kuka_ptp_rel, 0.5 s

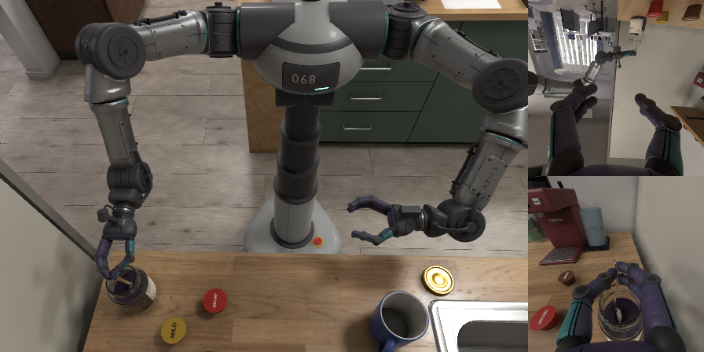R joints 123 38 -1 96 145 -50 -95, 481 -336 1056, 98 0 -21, 0 -100 0, 0, tips 0 -3 96, 8 5 97, -8 5 96. L joints 104 34 35 80 -135 67 -46, 386 73 1076, 0 -100 -4, 100 0 0, 39, tips 0 26 96, 8 -25 97, -8 -25 97. Torso joints 414. Camera 676 -61 1629, -57 -4 -82, -3 100 -3

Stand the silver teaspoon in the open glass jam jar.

R: PTP_REL {A1 -2.20, A2 -1.56, A3 0.45, A4 -2.72, A5 0.52, A6 4.85, A7 1.83}
R: GRIP(0.1)
L: GRIP(39.8)
